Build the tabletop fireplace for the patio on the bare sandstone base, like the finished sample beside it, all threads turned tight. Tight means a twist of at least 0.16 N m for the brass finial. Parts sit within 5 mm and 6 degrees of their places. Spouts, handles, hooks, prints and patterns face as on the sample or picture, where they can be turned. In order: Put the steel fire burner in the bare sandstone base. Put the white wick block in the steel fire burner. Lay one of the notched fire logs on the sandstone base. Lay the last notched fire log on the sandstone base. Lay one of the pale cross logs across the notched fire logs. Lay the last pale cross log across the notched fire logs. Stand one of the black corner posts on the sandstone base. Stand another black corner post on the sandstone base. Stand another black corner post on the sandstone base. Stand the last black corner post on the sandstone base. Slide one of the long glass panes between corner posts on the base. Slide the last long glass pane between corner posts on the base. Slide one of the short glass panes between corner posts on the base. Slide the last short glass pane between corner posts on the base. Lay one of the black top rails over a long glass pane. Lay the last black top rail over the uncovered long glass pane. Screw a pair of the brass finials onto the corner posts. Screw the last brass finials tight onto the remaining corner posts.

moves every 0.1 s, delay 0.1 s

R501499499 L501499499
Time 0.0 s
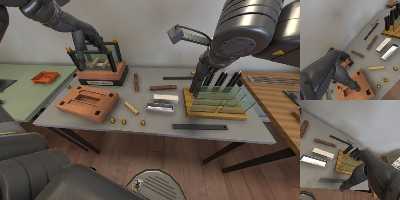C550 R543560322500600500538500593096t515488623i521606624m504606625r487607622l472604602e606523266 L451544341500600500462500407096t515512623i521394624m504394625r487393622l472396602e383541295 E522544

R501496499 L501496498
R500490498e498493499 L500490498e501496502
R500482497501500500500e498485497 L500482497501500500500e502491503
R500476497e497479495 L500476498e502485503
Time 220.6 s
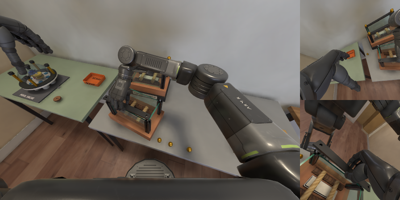C553 R472603323494600500459497409021t515528624i521565625m504564625r488558622l472561609e551559317 L413544326500600500500500400096t515512623i521394624m504394625r487393622l472396602e370548264 E500551

hold
hold
hold
R503498498
hold
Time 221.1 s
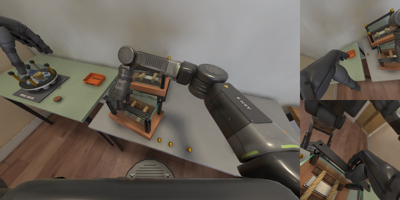C553 R472603324495600500459498409021t515528624i521565625m504564625r488558622l472561609e552559317 L413544326500600500500500400096t515512623i521394624m504394625r487393622l472396602e370548264 E500551

hold
hold
hold
R502499499502499504500
R503499500503499508500
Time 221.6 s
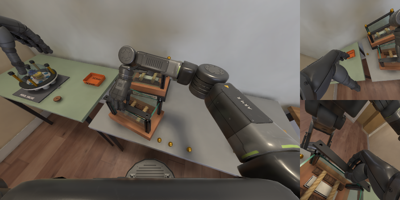C553 R473603323494600500459498409021t515528624i521565625m504564625r488558622l472561609e553560317 L413544326500600500500500400096t515512623i521394624m504394625r487393622l472396602e370548264 E500551

R503499500
hold
R501499499500500501500
hold
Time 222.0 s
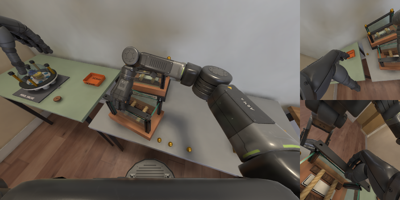C553 R473603324487599502460497408021t515528624i521565625m504564625r488558622l472561609e555561317 L413544326500600500500500400096t515512623i521394624m504394625r487393622l472396602e370548264 E500551

R501498499
R501499499
R501501499
R501504498
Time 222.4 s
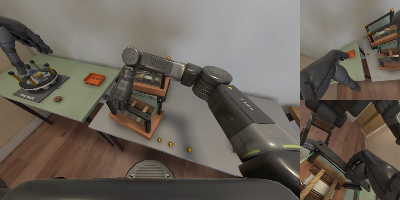C553 R473603324487599502460497408021t515528624i521565625m504564625r488558622l472561609e556561317 L413544326500600500500500400096t515512623i521394624m504394625r487393622l472396602e370548264 E500551

R501505498
R502505499
R502504499
R501503499
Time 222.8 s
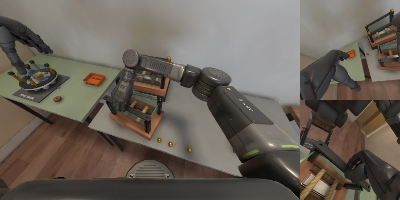C553 R473606324487599502460497408021t515528624i521565625m504564625r488558622l472561609e556563317 L413544326500600500500500400096t515512623i521394624m504394625r487393622l472396602e370548264 E500551

R501503499
R501504499
R501504499
R501504499
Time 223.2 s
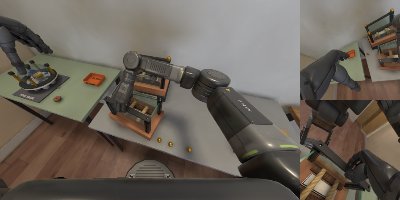C553 R473608324487599502460497408021t515528624i521565625m504564625r488558622l472561609e556564316 L413544326500600500500500400096t515512623i521394624m504394625r487393622l472396602e370548264 E500551

R501503499
R501504499
R501504499
R501503498
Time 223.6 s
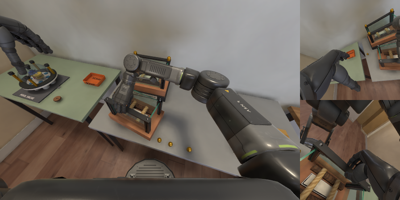C553 R473610324487599502460497408021t515528624i521565625m504564625r488558622l472561609e556565316 L413544326500600500500500400096t515512623i521394624m504394625r487393622l472396602e370548264 E500551

hold
R501499499
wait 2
Rt500513497i500491498m500497499
Rt500506499i500496499m500499500r500499500
Rt500499500i500501500m500501500r500501500
Rl500501500
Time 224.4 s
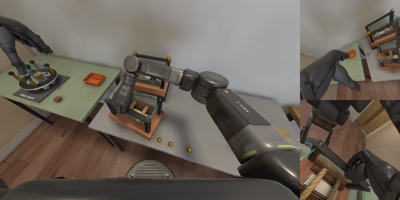C553 R473611324487599502460497408024t515526625i521566626m504565625r488559622l472562609e555566316 L413544326500600500500500400096t515512623i521394624m504394625r487393622l472396602e370548264 E500551

R501498499t500499500i500502500m500502500r500503500l500502500
R501495499t500498500i500502500m500502500r500503500l500503500
R501492499t500496500i500504500m500504500r500504500l500505500e499493501
R501491499t500491500i500509500m500510500r500513500l500514500
R502488499t500488500i500513500m500514500r500519500l500516500
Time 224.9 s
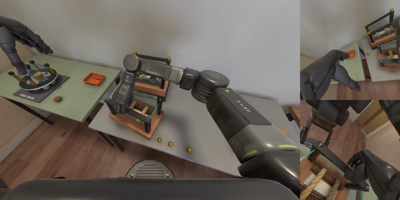C553 R473609324487599502460497408033t515522625i521571626m504570625r488565622l472568610e556564316 L413544326500600500500500400096t515512623i521394624m504394625r487393622l472396602e370548264 E500551

R504485499500501500500i500510500l500513500
R514482499499506500500r500509500l501508500
R528482500498511500500r500503500
R545487503498518500500e553496497
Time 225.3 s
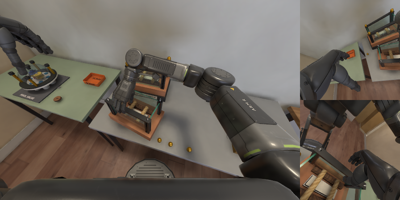C553 R478603324487599502453496412053t515513625i521581626m504581625r488581622l473583610e563562317 L413544326500600500500500400096t515512623i521394624m504394625r487393622l472396602e371548264 E500551

R557492507497524499500e567497490
R565496509496527499500e573499482
R566498509496528500500e571501475
R567501510496530499500e570501467
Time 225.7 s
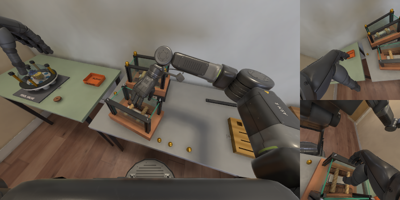C553 R503601327489599502424493435053t515513625i521581626m504581625r488581622l473583610e592561310 L413544326500600500500500400096t515512623i521394624m504394625r487393622l472396602e370548263 E500551

R567502511496530499500e564499462
R567503511497530499500e558497458
R566504511497529499500e551496456
R567506512497530499500e544496455
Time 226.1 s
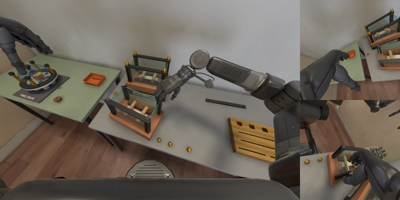C553 R527602332490600502406491468053t515513625i521581626m504581625r488581622l473583610e611561298 L413544326500600500500500400096t515512623i521394624m504394625r487393622l472396602e370548263 E500551

R567508513497530499500e538497454
R565510514497530499500e531495457
R564512515497530498500
R564514515498530498500
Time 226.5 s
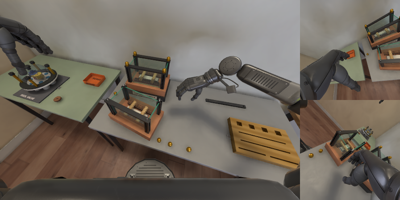C553 R557607339492600501402492517053t515513625i521581626m504581625r488581622l473583610e630559275 L413544326500600500500500400096t515512623i521394624m504394625r487393622l472396602e369548263 E500551

R562516516498530498500
R561519516498530499500
R561521518498530499500
R560524518499530498500
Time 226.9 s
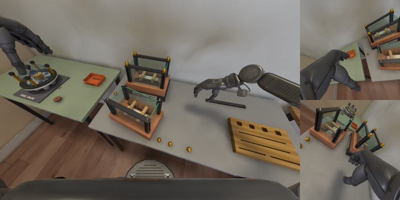C553 R580613344494600500415495553053t515513625i521581626m504581625r488581622l473583610e634559265 L413544326500600500500500400096t515512623i521394624m504394625r487393622l472396602e369548263 E500551

R558526519499530498500
R557528520499530498500e502500494
R557530521499530498500e499503503
R555531521499529498500e497506508
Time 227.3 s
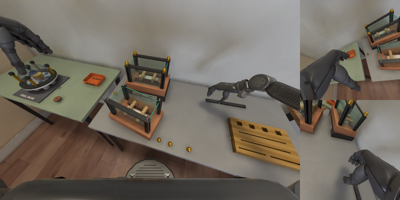C553 R604624352496600500445498584053t515513625i521581626m504581625r488581622l473583610e636558260 L413544326500600500500500400096t515512623i521394624m504394625r487393622l472396602e369548264 E500551

R554532521499529498500e495508511
R554533522500529498500e493510516
R553532522500528498500
R549530521500525498500
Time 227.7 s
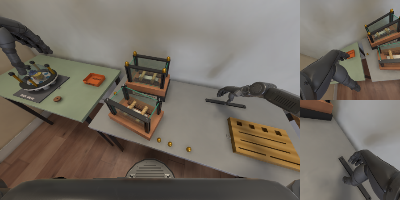C553 R628638361498600500484500599053t515513625i521581626m504581625r488581622l473583610e634562264 L413544326500600500500500400096t515512623i521394624m504394625r487393622l472396602e369548263 E500551

R544527519500522498500
R535523517500517498500
R525517514500511499500
R513510508500506499500
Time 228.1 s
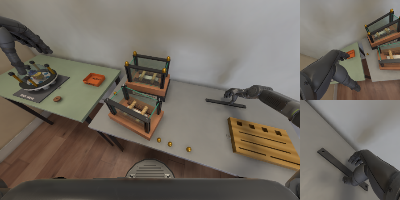C553 R645649368500600499513501599053t515513625i521581626m504581625r488581622l473583610e629569273 L413544326500600500500500400096t515512623i521394624m504394625r487393622l472396602e369548263 E500551

hold
hold
R498499500501499500500
hold
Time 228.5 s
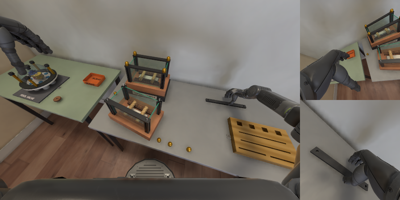C553 R647651369500600500516500599053t515513625i521581626m504581625r488581622l473583610e626571277 L413544326500600500500500400096t515512623i521394624m504394625r487393622l472396602e369548263 E500551

hold
hold
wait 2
R498498500
hold
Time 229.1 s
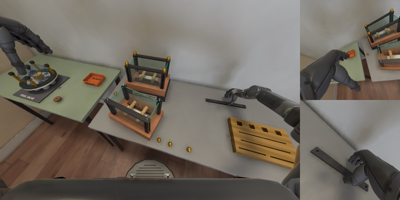C553 R647651370500600500516500599053t515513625i521581626m504581625r488581622l473583610e626571277 L413544326500600500500500400096t515512623i521394624m504394625r487393622l472396602e369548263 E500551

R499498500
hold
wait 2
R500504500t500506500i500495500m500495500r500495500l500497500
R500510500
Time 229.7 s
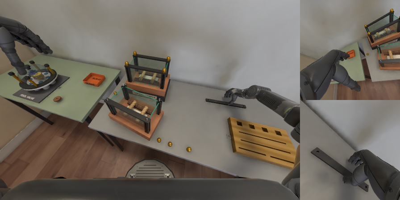C553 R647651370500600500516500599053t515513625i521581626m504581625r488581622l473583610e626571277 L413544326500600500500500400096t515512623i521394624m504394625r487393622l472396602e369548263 E500551

R499513499i500495500m500495500r500495500
R500513499t500505500i500495500m500495500r500495500l500497500
R500511499t500504500i500494500m500495500r500495500
R500509500t500505500i500494500m500495500r500494500l500497500
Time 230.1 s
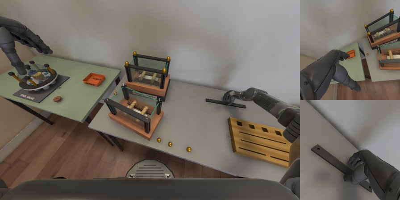C553 R647656370500600500516500599040t515519625i521574626m504574625r488574622l473579610e624575278 L413544326500600500500500400096t515512623i521394624m504394625r487393622l472396602e369548263 E500551

Rt500505500i500494500m500495500r500494500l500497500
Rt500505500i500494500m500495500r500494500
R499500499t500506500i500494500m500495500r500494500l500497500
Rt500506500i500494500m500495500r500494500l500497500
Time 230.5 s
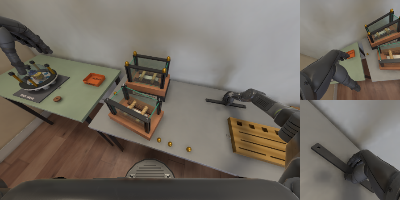C553 R647658370500600500516500599029t515524625i521566626m504568625r488567622l473576610e623577279 L413544326500600500500500400096t515512623i521394624m504394625r487393622l472396602e369548264 E500551

Rt500507500i500494500m500495500r500494500l500497500
R500500500t500502499i500499499m500495500r500494500l500497500
Rm500495500r500494500l500496500
Rt500507499i500496499m500499500r500499499l500495500
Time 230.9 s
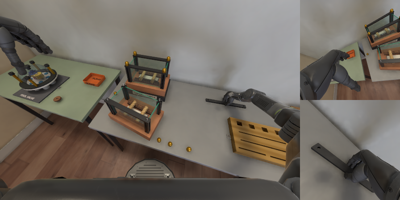C553 R647658370500600500516500599024t515525625i521564626m504563626r488560622l473572610e623576279 L413544326500600500500500400096t515512623i521394624m504394625r487393622l472396602e369548264 E500551

Rt501513498i500493499m500499499r500498499l500490500
Rt501519496i500491499m500499499r500498499l500488500
Rt502521494i500490497m500497498r500499499
Ri499489497m500496498r500498499
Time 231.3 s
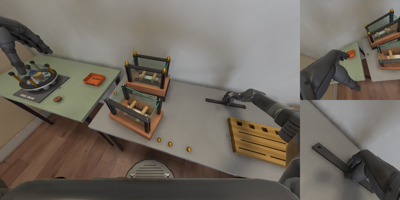C553 R647658370500600500516500599022t515526625i521563626m504562626r488560622l472561610e623576279 L413544326500600500500500400096t515512623i521394624m504394625r487393622l472396602e369548264 E500551

Rt501519495
R498492501500501500500
R495479501500502499500
R484468501500503499500e515470492
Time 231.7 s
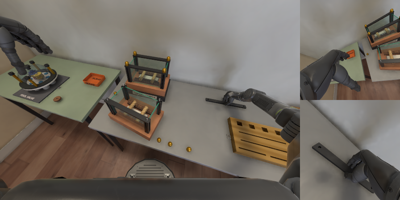C553 R646655370500600500517500599021t515527625i521563626m504563625r487559621l473558610e624574278 L413544326500600500500500400096t515512623i521394624m504394625r487393622l472396602e369548263 E500551

R470465498500505499500e516467489
R456468495500505499500
R447469492500505499500
R442469489500504500500
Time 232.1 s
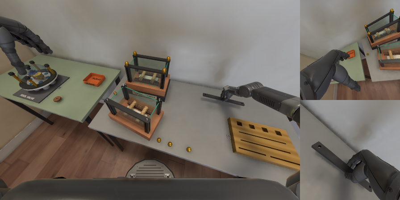C553 R633644369502600500522500597021t514527625i521564626m504563625r488558621l473558610e629564274 L413544326500600500500500400096t515512623i521394624m504394625r487393622l472396602e369548263 E500551

R440470488500503500500i500487496
R439472487500502500500
R437473487500502500500e498495505
R437474487e495495511
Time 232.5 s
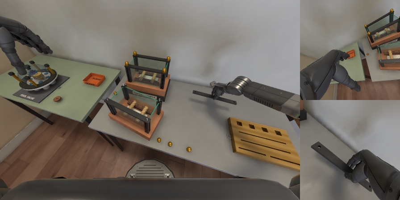C553 R608632364503600500526499596021t514527625i521563626m504563625r488558621l473558610e631560271 L413544326500600500500500400096t515512623i521394624m504394625r487393622l472396602e369548264 E500551

R437475489500502500500e491496518
R436476491e487498524
R436476492499502500500e482497530
R436477492499502500500e477497534
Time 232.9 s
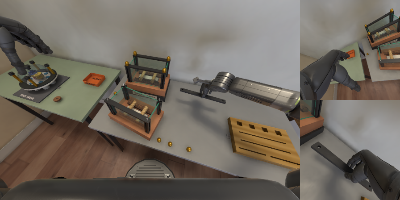C553 R579621359503600500529499596021t514527625i521563626m504563625r488559621l473558610e626558281 L413544326500600500500500400096t515512623i521394624m504394625r487393622l472396602e369548264 E500551

R436478493500502500500e471499537
R436478494500502500500e466497539
R437479495500502500500
R437479495500502499500
